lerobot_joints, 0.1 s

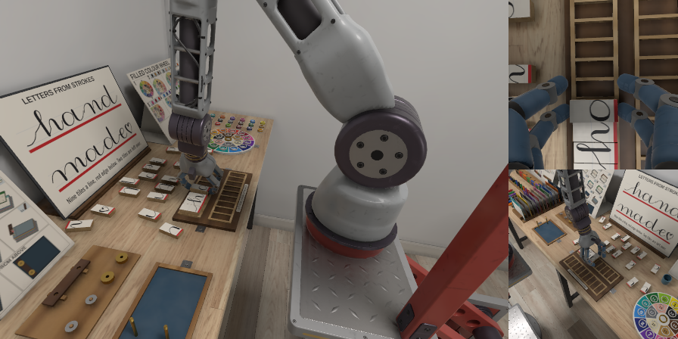R joints 14 41 135 -103 23 -93, 628 -193 47, 6 -41 -91, -100 -2 -5, 53, tips 18 -35 146, 18 34 147, -18 35 147, -18 -34 147. Torso joints 472. Base. Camera 399 419 521, 10 -84 -54, -98 -18 9
{"j1.pos": 14.1, "j2.pos": 40.5, "j3.pos": 135.2, "j4.pos": -102.9, "j5.pos": 22.9, "j6.pos": -92.8, "grip.pos": 42, "thumb_x.pos": 18.4, "thumb_y.pos": -34.6, "thumb_z.pos": 146.5, "index_x.pos": 18.4, "index_y.pos": 34.0, "index_z.pos": 146.8, "middle_x.pos": -18.4, "middle_y.pos": 34.7, "middle_z.pos": 146.8, "ring_x.pos": -18.4, "ring_y.pos": -34.4, "ring_z.pos": 147.0, "t1.pos": 472.5, "forward.pos": 0.0, "left.pos": 0.0, "turn_left.pos": 0.0}

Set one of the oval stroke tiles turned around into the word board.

{"j1.pos": 14.2, "j2.pos": 41.4, "j3.pos": 135.3, "j4.pos": -105.2, "j5.pos": 23.1, "j6.pos": -90.4, "grip.pos": 42, "thumb_x.pos": 18.4, "thumb_y.pos": -34.5, "thumb_z.pos": 146.1, "index_x.pos": 18.4, "index_y.pos": 34.5, "index_z.pos": 146.1, "middle_x.pos": -18.4, "middle_y.pos": 30.7, "middle_z.pos": 146.5, "ring_x.pos": -18.4, "ring_y.pos": -30.8, "ring_z.pos": 146.6, "t1.pos": 472.5, "forward.pos": 0.0, "left.pos": 0.2, "turn_left.pos": 0.0}
